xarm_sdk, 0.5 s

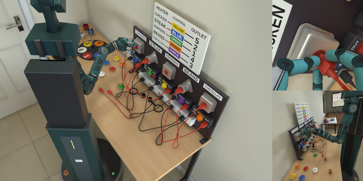R 486 -346 322, 49 -72 -49, -24 42 -87, 19, tips 0 -4 149, 21 12 151, -21 12 151. Base. Camera -856 -376 1308, 68 0 -73, 2 -100 1
arm.set_servo_cartesian([485.9, -345.8, 321.9, -119.1, 1.8, -146.7])
arm.set_gripper_position(107)
arm.move_thumb(0.0, -4.3, 148.6)
arm.move_index(20.9, 12.0, 151.3)
arm.move_middle(-21.1, 12.2, 150.7)
base.move(0.0, 0.0, 0.0)

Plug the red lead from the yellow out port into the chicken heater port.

arm.set_servo_cartesian([482.6, -340.9, 320.1, -118.1, 1.4, -146.2])
arm.set_gripper_position(244)
arm.move_thumb(0.0, -27.0, 152.5)
arm.move_index(25.8, 15.1, 152.6)
arm.move_middle(-27.0, 15.7, 152.7)
